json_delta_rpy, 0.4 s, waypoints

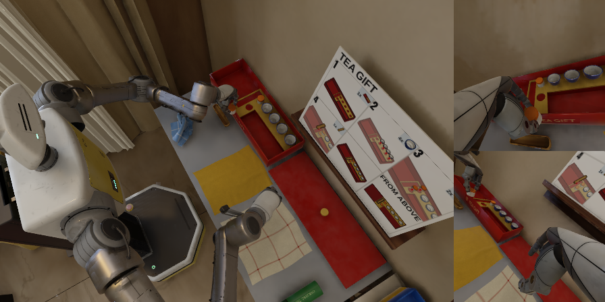R 540 -307 183, 16 6 -99, 92 34 17, 35, tips 13 16 134, 16 86 136, 7 47 80, -11 43 71. L 640 126 119, 5 -13 -99, -89 -46 2, 15, tips 15 -29 134, 17 -72 136, 7 -48 68, -11 -47 60. Base. Camera 364 -469 1169, 14 37 -92, 88 -48 -6

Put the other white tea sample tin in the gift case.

{"right": {"position": {"x": 0.0, "y": 0.1, "z": 0.1}, "thumb": {"thumb_x": 0.5, "thumb_y": 0.0, "thumb_z": 0.1}, "index": {"index_x": 0.0, "index_y": 0.4, "index_z": 0.0}, "middle": {"middle_x": 0.0, "middle_y": 0.9, "middle_z": -0.8}, "ring": {"ring_x": 0.0, "ring_y": -0.2, "ring_z": -0.2}}, "left": {"position": {"x": 73.2, "y": 6.3, "z": -9.4}, "rotation": {"roll": 0.0, "pitch": -0.7, "yaw": 6.5}, "grip": 0.00, "thumb": {"thumb_x": 1.0, "thumb_y": -12.8, "thumb_z": -3.1}, "index": {"index_x": 1.4, "index_y": 12.7, "index_z": -3.2}, "middle": {"middle_x": 0.0, "middle_y": 0.5, "middle_z": 0.4}, "ring": {"ring_x": 0.0, "ring_y": -0.1, "ring_z": 0.0}}, "base": {"forward": 0.0, "left": 0.2, "turn_left": 0.0}}
